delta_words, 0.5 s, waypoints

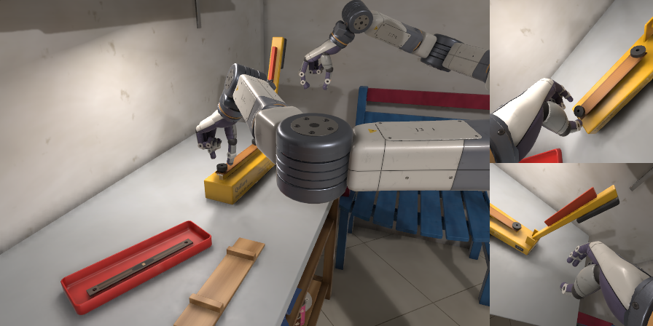R 212 251 1123, 0 100 0, -88 0 47, 44, tips 15 17 125, 24 76 125, 6 76 125, -10 40 66, -22 39 60. L -71 355 825, 1 100 0, 74 -1 -67, 28, tips 15 -17 124, 15 -76 126, 6 -43 74, -10 -40 66, -21 -40 59. Base. Camera 475, -1 41 91, 100 3 0

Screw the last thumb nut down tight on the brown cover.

R right 1 down 1 away 1 tipaway 0 open 1t500500500i500500500m500501500r500500500l500500500 L down 1 away 1 ccw 56 close 1t500501500i500500500m500500500r500500500l500500500 B500500500
